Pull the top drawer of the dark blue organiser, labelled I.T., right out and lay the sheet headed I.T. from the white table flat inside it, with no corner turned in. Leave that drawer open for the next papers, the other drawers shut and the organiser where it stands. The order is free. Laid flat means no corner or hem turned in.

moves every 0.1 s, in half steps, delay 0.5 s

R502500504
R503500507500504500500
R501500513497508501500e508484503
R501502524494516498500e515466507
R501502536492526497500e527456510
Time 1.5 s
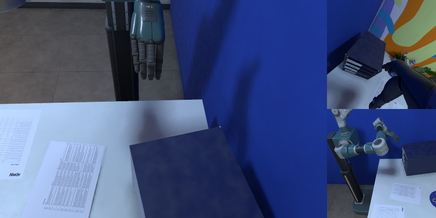C553 R497613372499600500507500400096t515488623i521606624m504606625r487607622l472604602e414571379

R501504539492534497500e537452512
R503504537493538496500e540440519
R503506533494538494500e539434525
R502506527494538494500e539434527
R501506524495538492500e540440530
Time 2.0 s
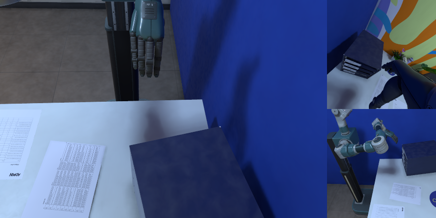C553 R497613374500600498501498400096t515488623i521606624m504606625r487607622l472604602e416568380

R500506522495538492500e540440535
R502508520495538492500e539446536
R501508517495538490500e533466526
R502508515496538488500e525504502
R501508513498538489500e521534482
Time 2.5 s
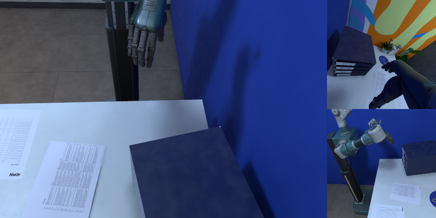C553 R497614383503600491466492406096t515488623i521606624m504606625r487607622l472604602e426553385

R501510510498538489500e520534484
R501510510498538489500e517520492
R501508510498536489500
R501508510498536489500
R500512507499538487500
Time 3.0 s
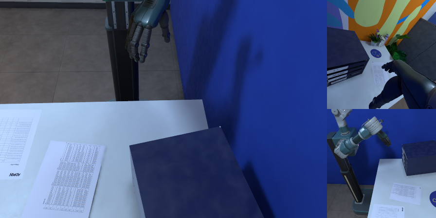C553 R497616387509598484436493423096t515488623i521606624m504606625r487607622l472604602e435543391

R501512506499538487500
R502512501497536486500
R502514501497536486500
R502516501500536486500
R503516499500536486500
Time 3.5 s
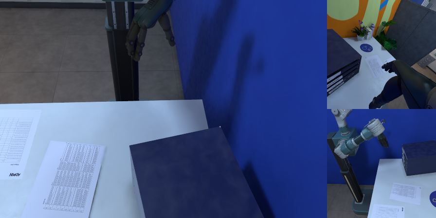C553 R498619389512597479414500448096t515488623i521606624m504606625r487607622l472604602e439548389

R502514497498536485500
R503516495498536485500e493538481
R503520495498536485500e489550476
R504522490498536485500
R503524488498536485500
